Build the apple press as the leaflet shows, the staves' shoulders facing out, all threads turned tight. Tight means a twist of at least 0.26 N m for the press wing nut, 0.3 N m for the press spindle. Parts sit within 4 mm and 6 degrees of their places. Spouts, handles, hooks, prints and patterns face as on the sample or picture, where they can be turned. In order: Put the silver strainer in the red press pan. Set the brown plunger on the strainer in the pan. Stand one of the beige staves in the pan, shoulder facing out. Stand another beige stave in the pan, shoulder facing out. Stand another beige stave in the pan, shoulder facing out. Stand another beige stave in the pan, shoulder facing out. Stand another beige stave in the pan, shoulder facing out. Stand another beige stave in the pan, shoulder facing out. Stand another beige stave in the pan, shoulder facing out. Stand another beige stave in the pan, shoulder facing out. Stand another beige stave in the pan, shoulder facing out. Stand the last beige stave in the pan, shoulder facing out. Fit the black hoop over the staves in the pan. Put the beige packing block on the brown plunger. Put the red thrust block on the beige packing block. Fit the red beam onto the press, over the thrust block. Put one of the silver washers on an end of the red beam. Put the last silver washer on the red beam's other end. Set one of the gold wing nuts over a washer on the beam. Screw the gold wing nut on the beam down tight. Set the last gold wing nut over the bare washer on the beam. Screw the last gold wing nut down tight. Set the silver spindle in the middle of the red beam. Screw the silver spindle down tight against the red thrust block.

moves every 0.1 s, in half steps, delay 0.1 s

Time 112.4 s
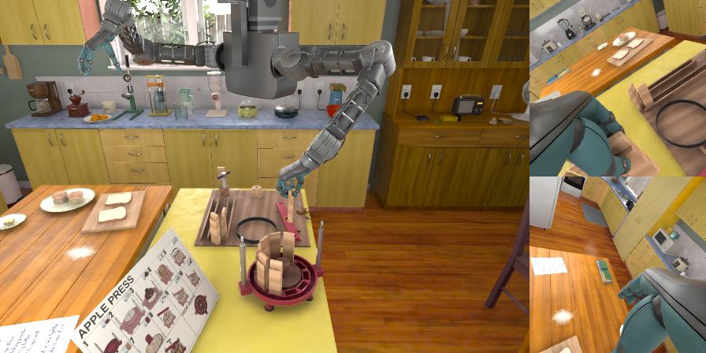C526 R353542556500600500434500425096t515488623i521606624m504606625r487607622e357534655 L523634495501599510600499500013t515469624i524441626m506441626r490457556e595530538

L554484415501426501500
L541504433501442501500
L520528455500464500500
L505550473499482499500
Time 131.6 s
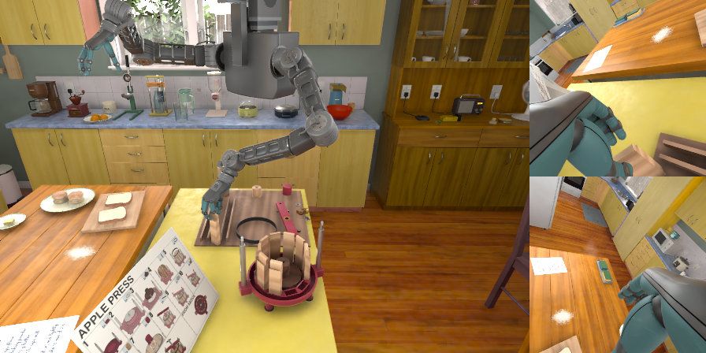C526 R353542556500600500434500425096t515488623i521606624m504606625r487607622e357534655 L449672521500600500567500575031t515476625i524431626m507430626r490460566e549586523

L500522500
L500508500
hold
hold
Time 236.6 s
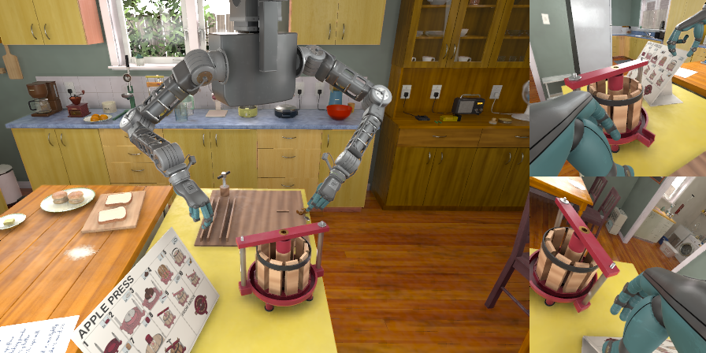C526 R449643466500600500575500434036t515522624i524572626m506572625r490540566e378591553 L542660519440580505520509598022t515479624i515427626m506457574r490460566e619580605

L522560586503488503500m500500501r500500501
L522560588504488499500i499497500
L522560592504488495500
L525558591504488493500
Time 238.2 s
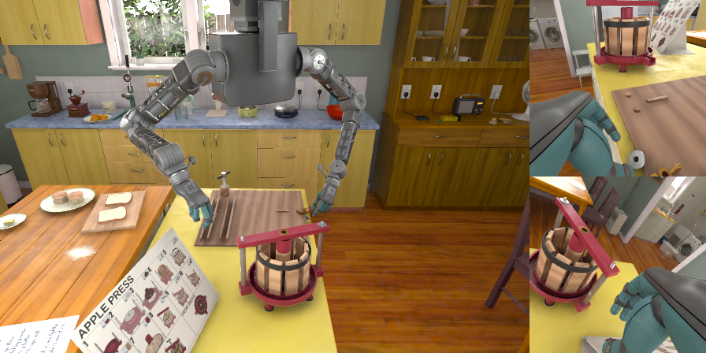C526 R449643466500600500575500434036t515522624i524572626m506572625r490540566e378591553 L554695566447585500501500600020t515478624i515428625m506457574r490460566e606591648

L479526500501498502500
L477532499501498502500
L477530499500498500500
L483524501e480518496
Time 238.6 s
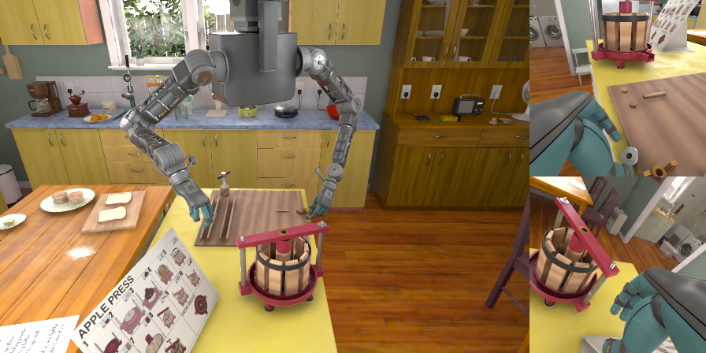C526 R449643466500600500575500434036t515522624i524572626m506572625r490540566e378591553 L551700566446584500499500600020t515478624i515428625m506457574r490460566e601596648

L492516500e487512494
L496510499e492508498
hold
hold
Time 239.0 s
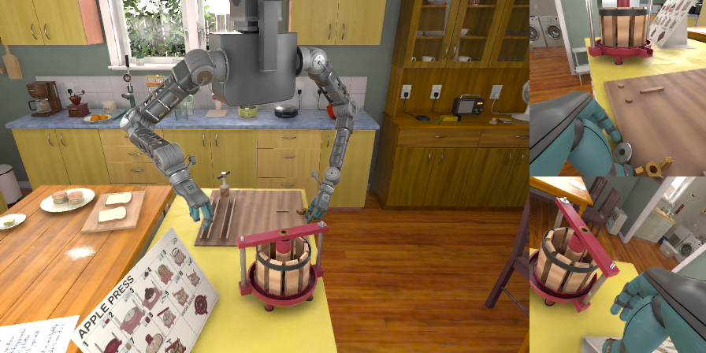C526 R449643466500600500575500434036t515522624i524572626m506572625r490540566e378591553 L548704566446584500499500600021t515479624i515428625m506457574r490460566e598599648

L496504501
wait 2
L498504501
L500504500
hold
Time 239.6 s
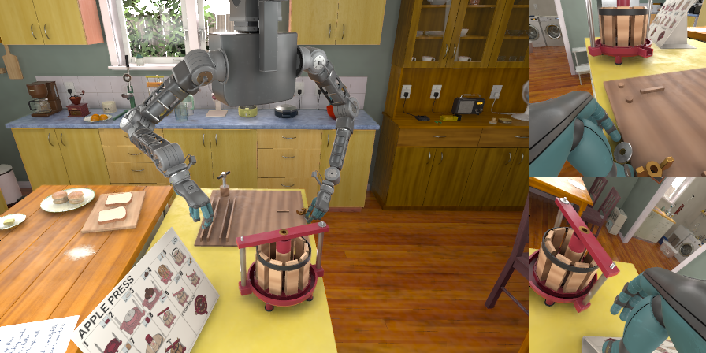C526 R449643466500600500575500434036t515522624i524572626m506572625r490540566e378591553 L548704566446584500499500600021t515479624i515428625m506457574r490460566e599599647

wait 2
Lt499494500i500504500
L499502502
Li500504500
Lt499494499i500504500
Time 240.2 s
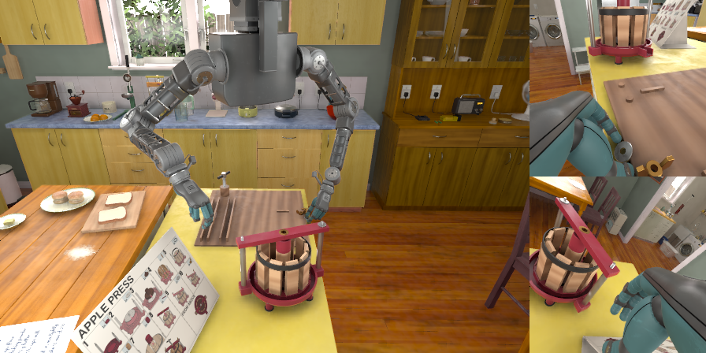C526 R449643466500600500575500434036t515522624i524572626m506572625r490540566e378591553 L549704566446584500499499600018t516477625i515431625m506457574r490460566e599599647

Lt499494499i500504500
Lt499494500i500505500
Li500505500
Lt499499499i500502499
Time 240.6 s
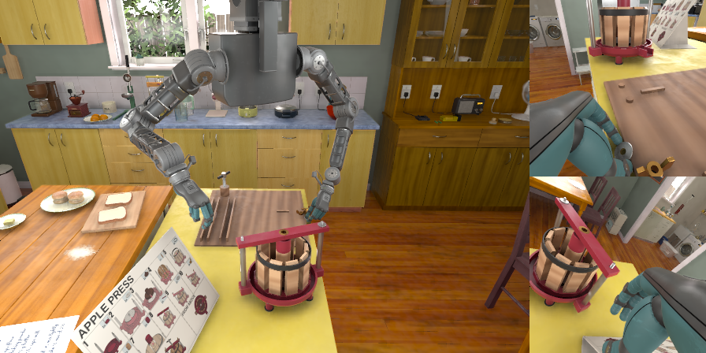C526 R449643466500600500575500434036t515522624i524572626m506572625r490540566e378591553 L549704566446584500499500600012t516472625i515434626m506457574r490460566e598599648

Lt500495498i501506498m500500498r500500498
Lt500494498i501507498m500500497r500500497
Lt500493499m500500497r500500497
L498502499m500500497r500500497
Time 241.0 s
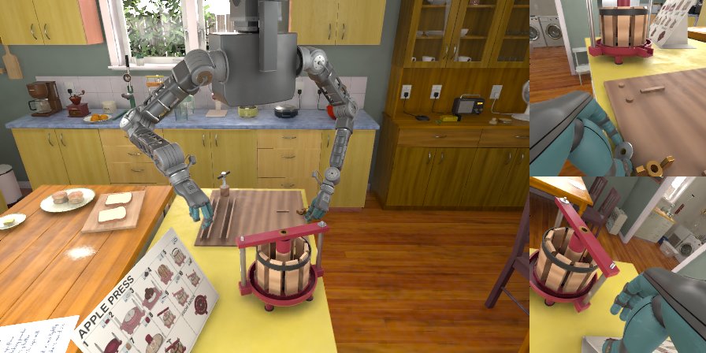C526 R449643466500600500575500434036t515522624i524572626m506572625r490540566e378591553 L549704566446584500499500600011t516472624i516436625m506457572r490460564e598599648

Lm500500497r500500497
Lm500500497r500500497
hold
L498502499m500500497r500499498
L497500495
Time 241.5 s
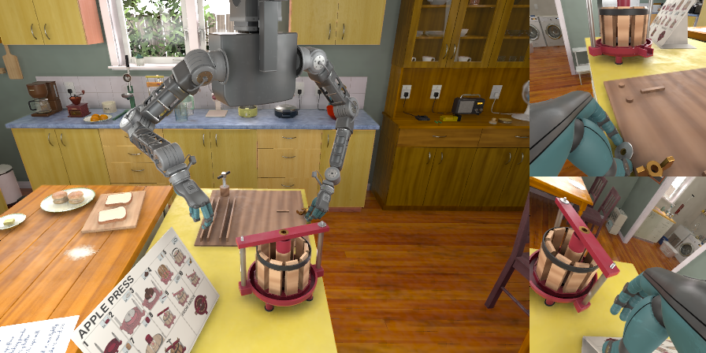C526 R449643466500600500575500434036t515522624i524572626m506572625r490540566e378591553 L549704566446584500499500600011t516472624i516436625m506457568r490460560e599599647

L497500491
L494498486t500493498i500505499m500499498r500499499
L493494483t500494498i500504499m500499499
L485490479t501493498i500505499
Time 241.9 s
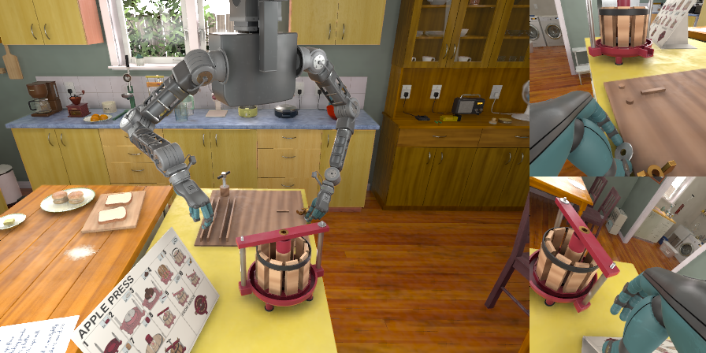C526 R449643466500600500575500434036t515522624i524572626m506572625r490540566e378591553 L548704565447585500499500600011t515472624i516436625m506456565r490458558e600599646

L479488481t503493499i501506499
L474488484t502494499i501506498
L471488485i500503499
L473490486t499500500i500501500
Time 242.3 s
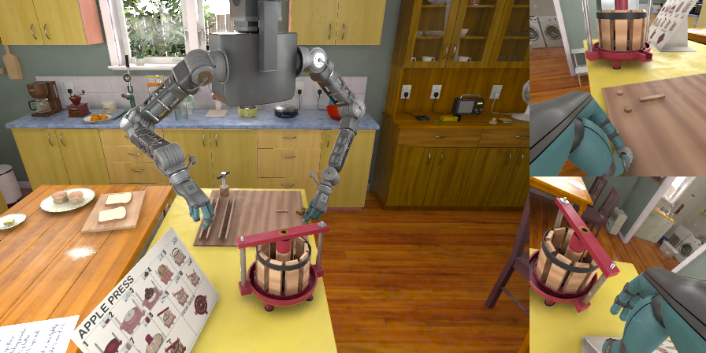C526 R449643466500600500575500434036t515522624i524572626m506572625r490540566e378591553 L544701560446584500499500600003t516466623i516441624m507456565r490458558e604597639

L472492488i500500501m500500502r500500501
L470494489r500500502
L476494491i500501500m500500502r500501502
L487496494t500499500i500502499m500500502
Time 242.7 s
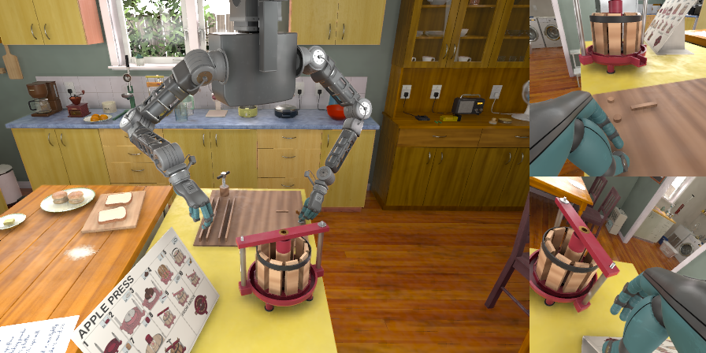C526 R449643466500600500575500434036t515522624i524572626m506572625r490540566e378591553 L538699558446584500499500600003t515466623i516441625m507456566r490458559e608596629

Lt500499501i500503500m500501508r500502507
Li500501501r500501506
Lt500498501i500501501
Lt500497501i500503501
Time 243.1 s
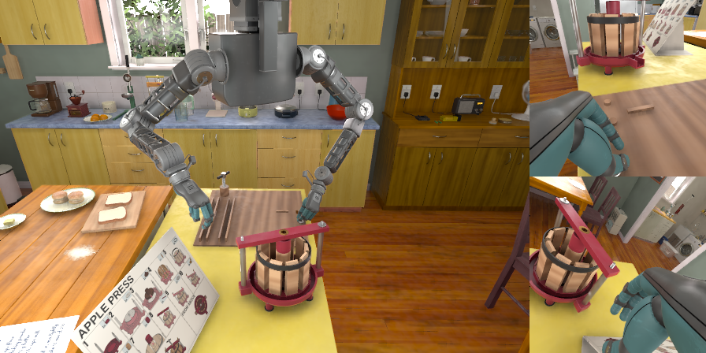C526 R449643466500600500575500434036t515522624i524572626m506572625r490540566e378591553 L536699557446584500499500600000t515465624i516443625m507457573r490460565e609595626

Lt500496500i501505500
Lt500495500i501506500
L500498500t500495500
L500494500t500495500
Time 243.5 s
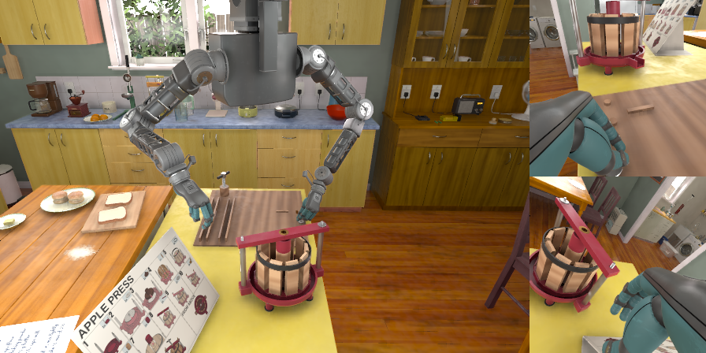C526 R449643466500600500575500434036t515522624i524572626m506572625r490540566e378591553 L536699557446584500499500600000t515461624i517447626m507457574r490460566e609595626

Lt500495498i501506498m500500499
Lt500494498i501508498m500500497r500500497
Lt501496498i501507498
L500496500t500497499i500504499
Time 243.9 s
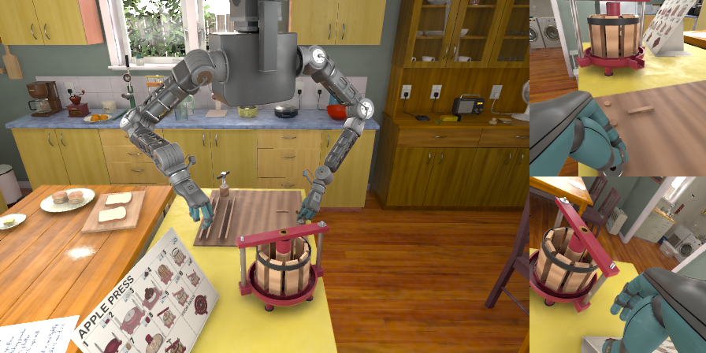C526 R449643466500600500575500434036t515522624i524572626m506572625r490540566e378591553 L537698557446584500499500600000t515459625i517448626m507457573r490460565e609595626

L500490500t500505500i499494501r500500501
L501482498498506493500t500516500i498481501m500500502r500500502
L501478498493518481500t500520500i498477501m500500503r500500503
L502480501490530470500i499480499
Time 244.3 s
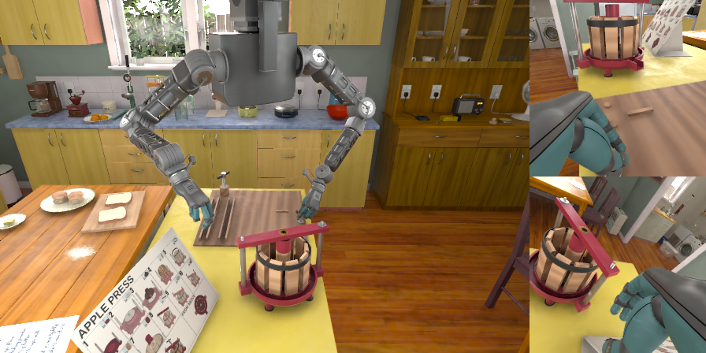C526 R449643466500600500575500434036t515522624i524572626m506572625r490540566e378591553 L536696557448585500501500600001t515466625i516443627m507457572r490460564e611593624

L503484505489540459500i500490499
L503488505489546453500
L505490506489546453500
L504492507490542457500
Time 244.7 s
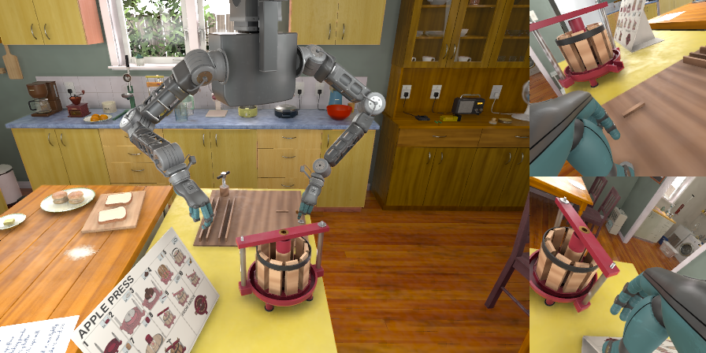C526 R449643466500600500575500434036t515522624i524572626m506572625r490540566e378591553 L538693558474597503529505596025t515481625i515425626m507457574r490460566e617584607

L504494507493532469500
L501496504496520480500
hold
L498500499501502498500
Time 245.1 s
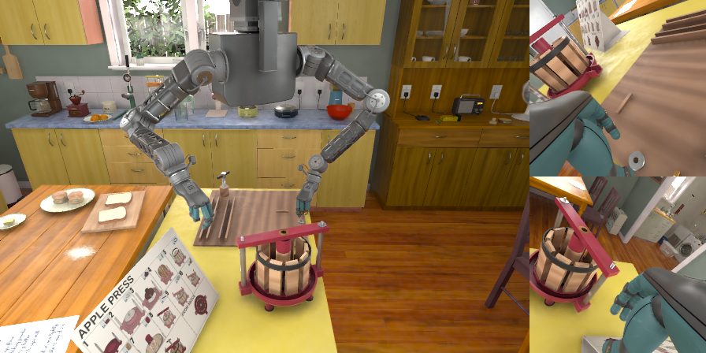C526 R449643466500600500575500434036t515522624i524572626m506572625r490540566e378591553 L540692559499600500551501586026t515482625i515425626m507457574r490460566e616579594

hold
hold
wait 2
Lt500502500i499497500
Lt500510501i499488501
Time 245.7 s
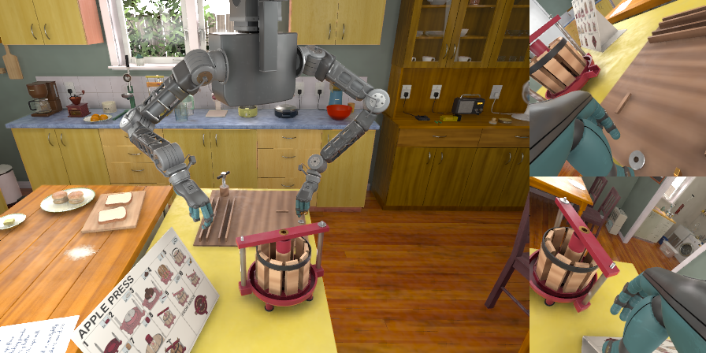C526 R449643466500600500575500434036t515522624i524572626m506572625r490540566e378591553 L540692559500600500552500585026t515482625i515425626m507457574r490460566e616578593

Lt500521501i500478500
Lt501526499i501475498
Lt501520497i501483497
hold
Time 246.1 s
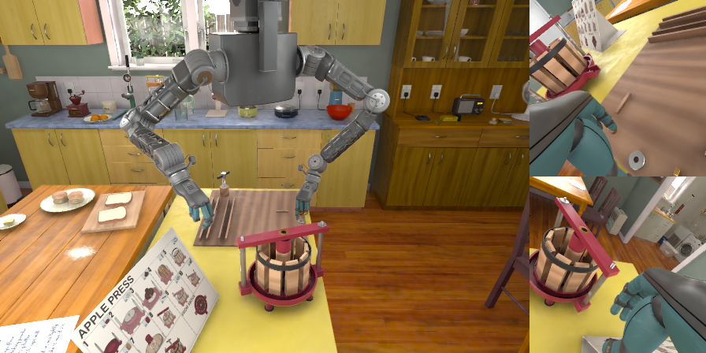C526 R449643466500600500575500434036t515522624i524572626m506572625r490540566e378591553 L540692559500600500552500585058t515502626i515402626m507457574r490460566e616579593

Lt500504499
hold
hold
L500504500
L500508500t500495501i500503501
